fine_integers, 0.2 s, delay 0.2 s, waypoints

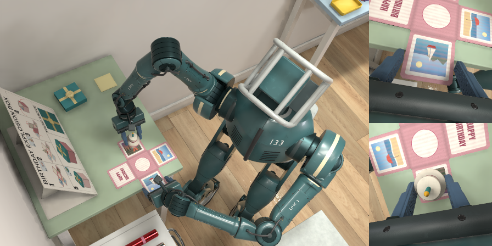R 274 -402 875, 16 29 -94, 89 -45 1, 48. L 356 -233 818, -31 -63 -71, -90 44 0, 86. Base. Camera 857 61 2285, -46 -21 -86, -54 83 9
27396,-40233,87526,-25014,-15448,-4397,4752,35618,-23340,81782,12860,-20548,5296,8638,0,0,0

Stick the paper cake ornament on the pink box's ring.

27445,-40273,87483,-25009,-15441,-4408,4214,34832,-24437,81822,12667,-20663,5254,8277,573,663,164
